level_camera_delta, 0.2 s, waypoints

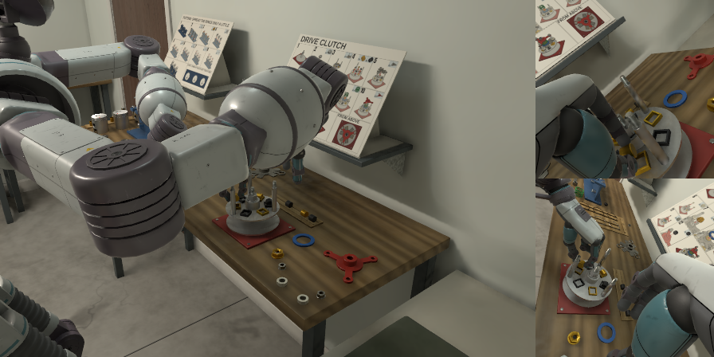R 61 425 960, 0 100 0, -13 0 99, 54, tips 22 21 153, 34 95 155, 9 95 154. L -96 593 1163, 26 97 4, -95 26 -19, 4, tips 21 -41 153, 24 -75 154, 9 -55 80. Base. Camera 702, 0 42 91, 100 0 0

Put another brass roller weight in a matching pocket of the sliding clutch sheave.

R500500500500500500501t500500500i500500500m500500500 L499520497500498500496t501492498i501506498m500500500 B500500500
